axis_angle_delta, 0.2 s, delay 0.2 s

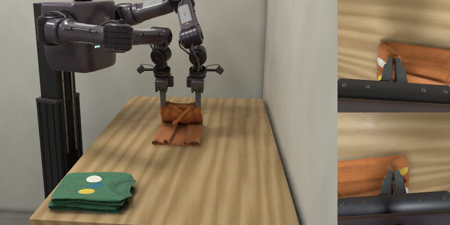R 363 89 916, -7 20 -98, -35 91 21, 4. L 500 133 917, -7 20 -98, 32 -92 -21, 5. Base. Camera 1202 -1539 1393, -43 86 -27, 90 44 -1

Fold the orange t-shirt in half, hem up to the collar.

right position: -0.1 -0.1 0.0; rotation: 0.46 -0.53 0.71 0.1; gripper: 0.0
left position: 0.0 -0.1 0.1; rotation: 0.25 -0.96 0.15 0.1; gripper: 0.7
base: 2.7 -7.7 0.0
